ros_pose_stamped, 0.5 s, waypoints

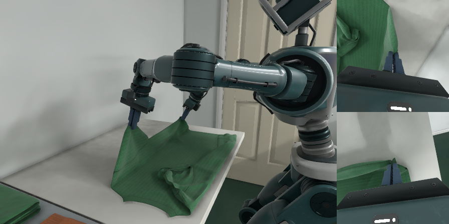R 537 -186 894, 49 0 -87, 0 -100 0, 3. L 539 284 984, 29 1 -96, 96 1 29, 4. Base. Camera 77 914 1226, 44 -87 -24, -89 -45 -1
right_pose: {position: {x: 0.5372, y: -0.1861, z: 0.8936}, orientation: {x: 0.968, y: 0.003, z: 0.251, w: 0.002}}
right_gripper: {position: 0.0035}
left_pose: {position: {x: 0.5390, y: 0.2836, z: 0.9839}, orientation: {x: 0.694, y: 0.705, z: 0.106, w: 0.101}}
left_gripper: {position: 0.0042}
base: {forward: 0.0000, left: 0.0000, turn_left: 0.000}

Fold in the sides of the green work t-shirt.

right_pose: {position: {x: 0.5738, y: -0.1867, z: 0.8933}, orientation: {x: 0.968, y: 0.003, z: 0.252, w: 0.001}}
right_gripper: {position: 0.0000}
left_pose: {position: {x: 0.5763, y: 0.2837, z: 0.9844}, orientation: {x: 0.694, y: 0.704, z: 0.107, w: 0.102}}
left_gripper: {position: 0.0060}
base: {forward: -0.0354, left: 0.0000, turn_left: 0.000}
